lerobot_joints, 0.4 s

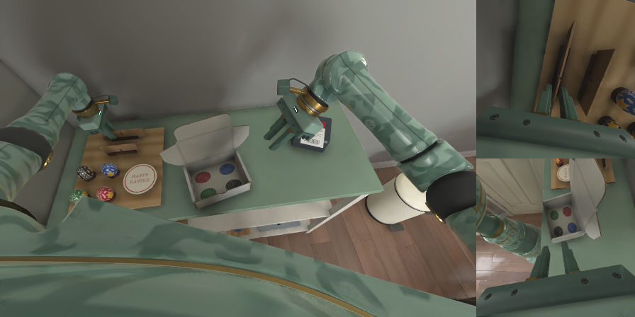R joints 54 15 -57 83 119 -110 -32, 410 12 223, -32 47 -82, 83 55 -1, 24. L joints 34 43 -12 37 76 -91 -69, 419 584 46, 3 -7 -100, -92 -39 0, 16. Torso joints 484. Base. Head 15 60. Camera 91 17 665, 48 13 -87, 26 -97 0
{"right_j1.pos": 54.3, "right_j2.pos": 15.2, "right_j3.pos": -57.5, "right_j4.pos": 83.0, "right_j5.pos": 118.7, "right_j6.pos": -109.5, "right_j7.pos": -31.8, "right_grip.pos": 22, "left_j1.pos": 34.2, "left_j2.pos": 43.4, "left_j3.pos": -11.9, "left_j4.pos": 37.3, "left_j5.pos": 76.1, "left_j6.pos": -90.6, "left_j7.pos": -69.3, "left_grip.pos": 15, "t1.pos": 484.0, "forward.pos": 0.0, "left.pos": 0.0, "turn_left.pos": 0.0, "pan.pos": 14.9, "tilt.pos": 60.0}

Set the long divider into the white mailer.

{"right_j1.pos": 54.3, "right_j2.pos": 15.2, "right_j3.pos": -57.5, "right_j4.pos": 83.0, "right_j5.pos": 118.7, "right_j6.pos": -109.6, "right_j7.pos": -31.8, "right_grip.pos": 22, "left_j1.pos": 34.2, "left_j2.pos": 43.5, "left_j3.pos": -11.9, "left_j4.pos": 37.3, "left_j5.pos": 76.1, "left_j6.pos": -90.8, "left_j7.pos": -69.2, "left_grip.pos": 8, "t1.pos": 484.0, "forward.pos": 0.0, "left.pos": -0.1, "turn_left.pos": 0.0, "pan.pos": 14.9, "tilt.pos": 60.0}
